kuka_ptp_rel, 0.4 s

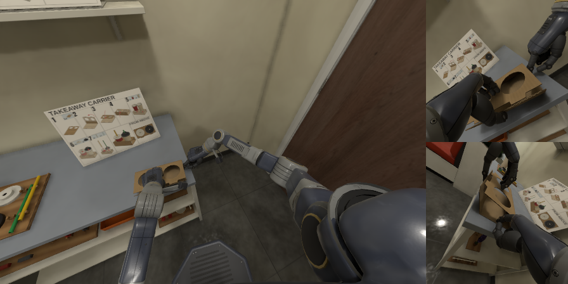R joints 25 51 -74 56 95 -60 -74, 527 -20 -1, 1 16 -99, 6 98 16, 0, tips 33 78 95, 29 109 122, 6 40 64, -10 37 59, -22 37 55. L joints 8 -9 -28 116 -29 -61 30, 444 133 66, 26 4 -96, -95 -14 -26, 48, tips 15 -12 124, 21 -74 125, 4 -75 125, -12 -70 122, -27 -73 109. Torso joints 598. Base. Camera 107 -19 657, 64 -16 -75, -24 -97 0

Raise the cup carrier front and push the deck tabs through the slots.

R: PTP_REL {A1 -0.11, A2 0.03, A3 0.05, A4 -0.17, A5 0.06, A6 -0.01, A7 -0.07}
R: SET_index({index_x -0.6, index_y 1.3, index_z -0.1})
L: PTP_REL {A1 0.19, A2 1.39, A3 0.30, A4 -1.69, A5 -0.09, A6 1.83, A7 0.44}
L: GRIP(49.4)
L: SET_thumb({thumb_x 0.6, thumb_y -0.9, thumb_z 0.1})
L: SET_index({index_x 0.0, index_y -3.8, index_z 0.0})
L: SET_middle({middle_x 0.0, middle_y -3.9, middle_z -0.7})
L: SET_ring({ring_x 0.0, ring_y -9.2, ring_z 0.0})
L: SET_little({little_x 0.1, little_y -8.9, little_z 0.0})
